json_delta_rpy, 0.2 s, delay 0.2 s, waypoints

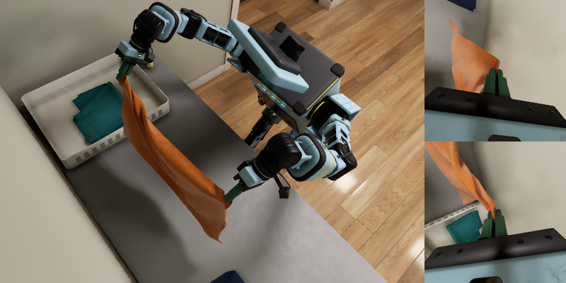R 688 -279 512, 67 0 -75, 75 1 67, 4. L 688 283 510, 65 -15 -74, 75 0 66, 4. Base. Camera 996 490 1367, -38 -37 -84, -76 64 6

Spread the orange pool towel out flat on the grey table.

{"right": {"position": {"x": 22.2, "y": 1.4, "z": -1.3}, "rotation": {"roll": 0.4, "pitch": -2.5, "yaw": 0.0}, "grip": 0.05}, "left": {"position": {"x": 21.7, "y": 5.0, "z": -1.9}, "rotation": {"roll": -0.2, "pitch": 1.2, "yaw": 0.2}, "grip": 0.00}, "base": {"forward": 0.1, "left": -0.4, "turn_left": 0.0}}
